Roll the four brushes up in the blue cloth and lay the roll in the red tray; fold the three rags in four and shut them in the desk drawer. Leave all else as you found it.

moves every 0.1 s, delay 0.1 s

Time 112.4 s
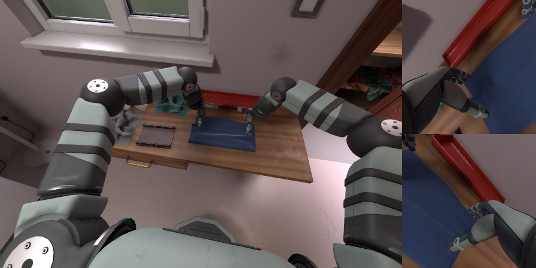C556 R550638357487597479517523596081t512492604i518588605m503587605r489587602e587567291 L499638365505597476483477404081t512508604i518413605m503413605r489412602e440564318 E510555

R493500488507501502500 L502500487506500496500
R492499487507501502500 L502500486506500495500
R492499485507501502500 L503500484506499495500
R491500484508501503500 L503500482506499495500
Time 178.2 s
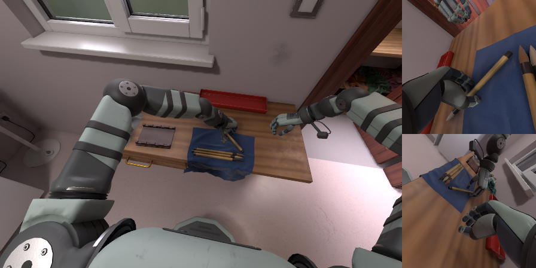C555 R580634344500600500406500534010t513528605i518551605m503551605r489551602e607564274 L530650352500600500416500446025t512479604i518441605m504442605r489441602e453564318 E510555

L499500499
L499502499e501507501
L499503500
L498503500
L499499499
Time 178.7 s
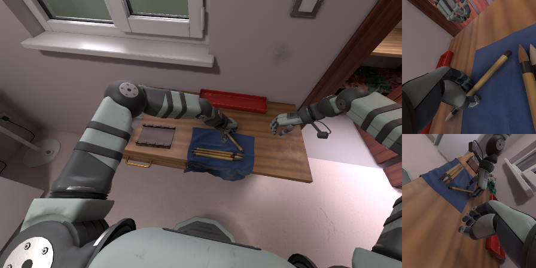C555 R580634345500600500406500534010t513528605i518551605m503551605r489551602e607564274 L530651352500600500416500446025t513479604i518441605m504442605r489441602e452566318 E510555

Lm500499500
hold
hold
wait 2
Lm500501500
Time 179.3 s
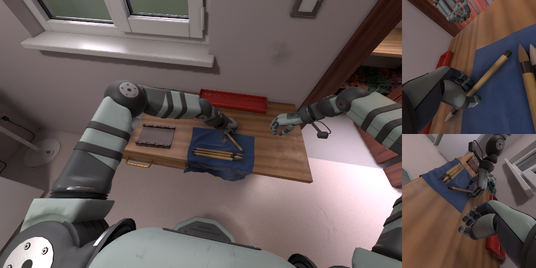C555 R580634345500600499406500534010t513528605i518551605m503551605r489551602e607564274 L530651352500600500416500446026t513479604i518441605m504441605r489441602e452566318 E510555

Lt500497500i500504500m500504500r500504500
Lt500493500i500507500m500505500r500508500
Lt500496500i500505500m500505500r500505500
Lt500497500i500504500m500505500r500505500
Lt500497500i500504500m500505500r500504500
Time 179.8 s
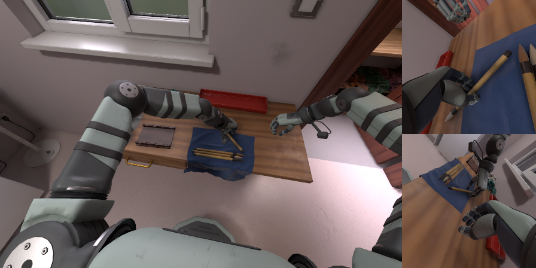C555 R580634344500600500406500534010t513528605i518551605m503551605r489551602e607564274 L530651352500600500416500446017t513475604i518446605m504445605r489446602e452565318 E510555

hold
Li500501500m499500500
Lt500494498i500503499m500502499r500504500
Lt501486495i499508497m500505498r500505500
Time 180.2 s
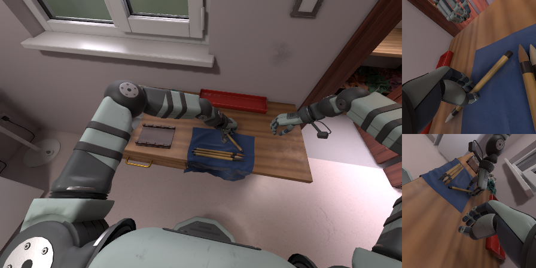C555 R580634344500600500406500534010t513528605i518551605m503551605r489551602e607564274 L530651352500600500416500446010t513473604i518450605m503450605r489450602e452565318 E510555

Lt502481493i499511496m501507498
Lr501503499
Lm500505498r501504499
Lr501503499
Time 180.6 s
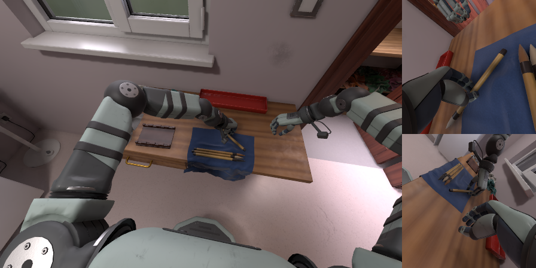C555 R580634344500600500406500534010t513528605i518551605m503551605r489551602e607564274 L530651352500600500416500446007t513470604i517451605m504452605r489454602e452565318 E510555

Lt501485494
Lt500487495i500509497m500504498
L497498499500496500500t500488496i500508497m501503498
L496496499499492500500t500489496r500501499
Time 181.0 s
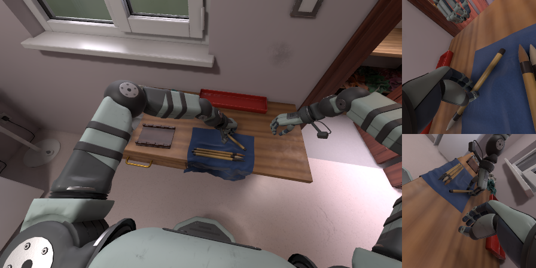C555 R580634345500600500406500534010t513528605i518551605m503551605r489551602e607564274 L530651352500600500416500446006t514470604i517451605m503452605r490455602e452565318 E510555

L495496499499489500500t500490497i500507498m500503499
L495497500500489500500t500489496
L496499499501489500500t500488496r500501500
L496499499500489499500t500489496
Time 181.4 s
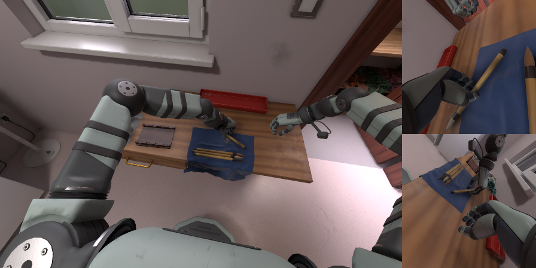C555 R580634344500600500406500534010t513528605i518551605m503551605r489551602e607564274 L529650352500600499423499437007t514471604i518451605m503452605r490454602e452564318 E510555

L496499499500489500500
L495499499500489500500t500491497i499506498m501502499
L496499499500489500500
L496499499500489500500
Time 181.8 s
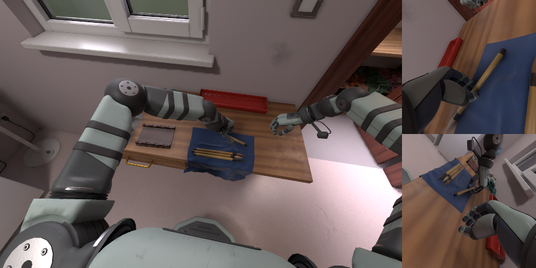C555 R580634344500600500406500534010t513528605i518551605m503551605r489551602e607564274 L527650352500600500436500424007t514471604i518450605m503452605r489454602e454564318 E510555

L496499499500489500500
L496499499500489500500
L496500499501489500500t500490497i500507498m500503499
L497500499501489500500
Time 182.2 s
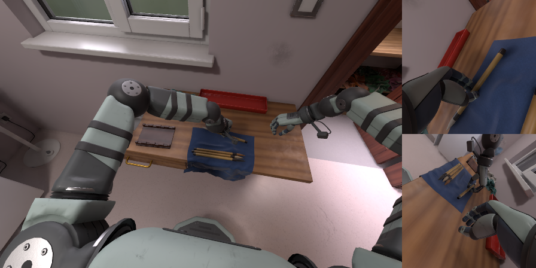C555 R580634345500600500406500534010t513528605i518551605m503551605r489551602e607564274 L526650352500600499449499414007t514471604i517450605m504452605r489454602e456564318 E510555

L497499499500489500500
L497499499500489500500
L497500499500490500500t499492498i500505498m500502499
L496502499500492500500t499493498
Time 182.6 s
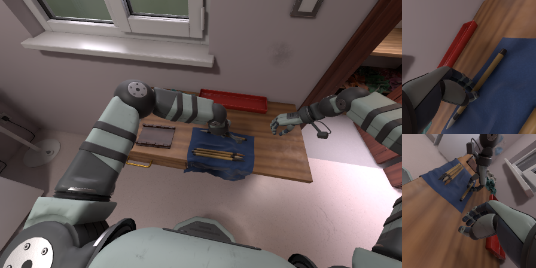C555 R580634345500600500406500534010t513528605i518551605m503551605r489551602e607564274 L525650352500600500464500407007t514471604i518451606m504452605r489454602e459565317 E510555

Lt499494498i500504498m500501499r499500500e502508501
hold
Lt500493498
Lt500489496i499506498m500502499r501501500
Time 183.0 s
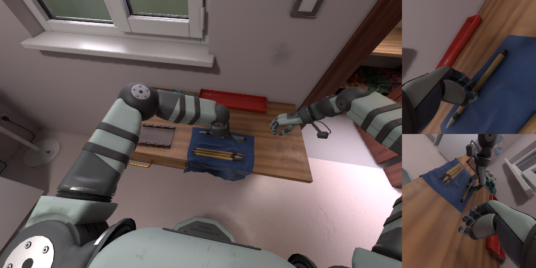C555 R579633345500600499406500534010t513528605i518551605m503551605r489551602e607564274 L524651352500600500471500404008t513472604i518451605m504451605r489454602e460566317 E510555

Lt501484494i499509497m500504498r501502499
L499500499t501483494
L499501500t501483493i499511496m500505498
L499501500t501484494
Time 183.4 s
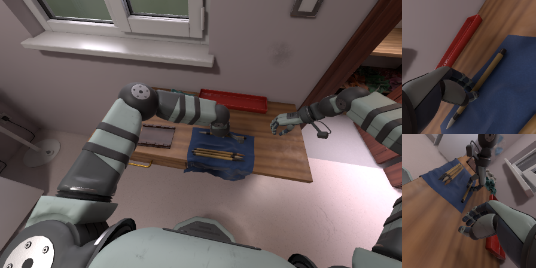C555 R579633345500600500406500534010t513528605i518551605m503551605r489551602e607564274 L524651352500600500471500404007t514470604i517451605m504452605r489454602e460566317 E510555

L499501499t500485494i500510496m500504498
Lt500486495r500501500
L499502499t500487495i500509497m500503499
Lt500488496
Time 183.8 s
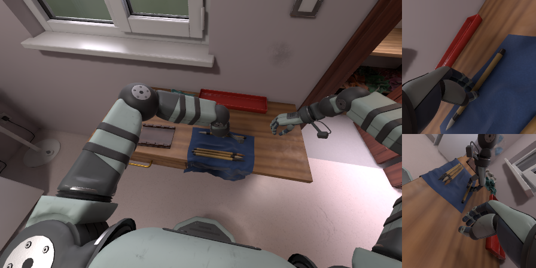C555 R580633345500600500406500534010t513528605i518551605m503551605r489551602e607564275 L524651353500600500470500404006t514470604i517450605m503452605r489454602e460567317 E510555

L499501498m500504499r501502499
Li500508497
L499501499t500489497i500508498
L499501500t500490497i500507498
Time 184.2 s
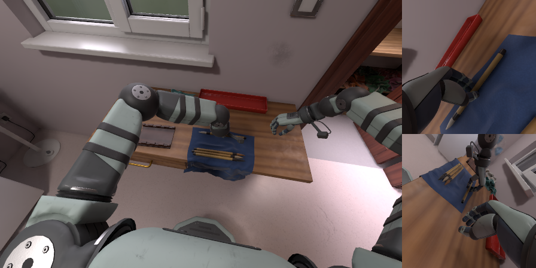C555 R580633345500600500406500534010t513528605i518551605m503551605r489551602e607564275 L524651353500600500471500404007t514471604i517451605m503452605r490454602e460567317 E510555

L499501501t500491497r500501500
L499501502t500492497i500505498m500503499
L499501502t500494499i500504499m500502500
L499501503
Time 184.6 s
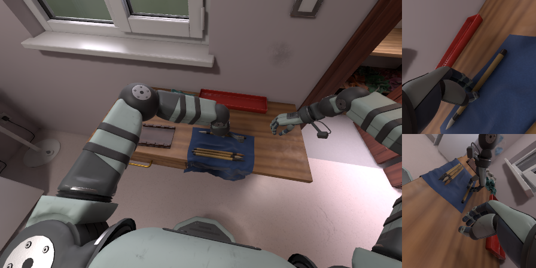C555 R580633345500600500406500534010t513528605i518551605m503551605r489551602e607564275 L525651354500600500470500404007t513472604i518451605m503453605r490455602e461567318 E510555

L500501504t500493498
L500502505t500494498
L500501505
L499501505t499495499i500502499
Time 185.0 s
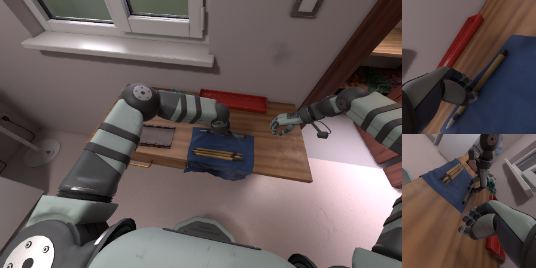C555 R580633345500600500406500534010t513528605i518551605m503551605r489551602e607564275 L525651355500600500470500404008t513473605i518452605m503453606r490455602e461567318 E510555

L500501505t499496499
L500501506i500502500
L500501507
L500501507i500501500m500501500
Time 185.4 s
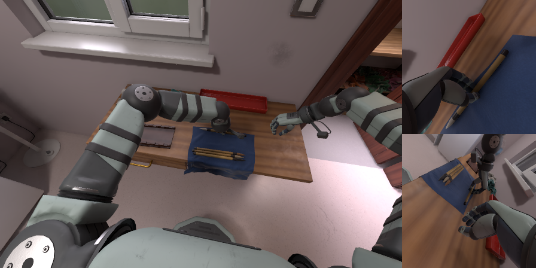C555 R580633345500600500406500534010t513528605i518551605m503551605r489551602e607564275 L525651358500600500470500404008t513474605i518452605m503453605r490455602e462567317 E510555

L500501507t500496500
L500501507
L500501508t500496499
L500501508t500495499i500502500
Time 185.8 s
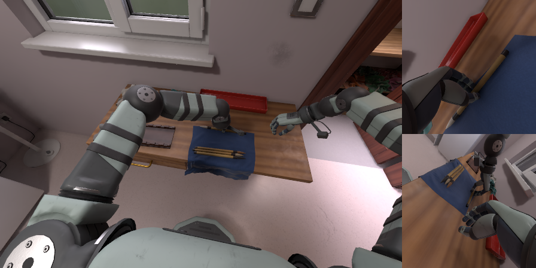C555 R580633345500600500406500534010t513528605i518551605m503551605r489551602e607564275 L526651361500600500470500404009t513474605i518452605m503453606r490455602e463568317 E510555

L500501509
L500501506
hold
hold
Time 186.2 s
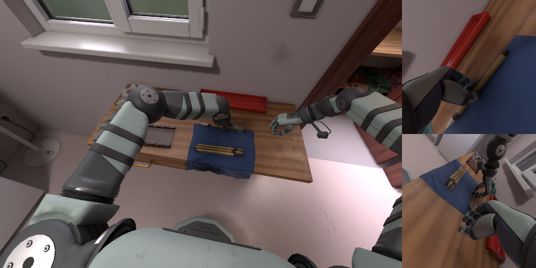C555 R580633345500600500406500534010t513528605i518551605m503551605r489551602e607564275 L527651365500600500470500404009t513474605i518452606m503453606r490455602e464568317 E510555

hold
hold
hold
hold
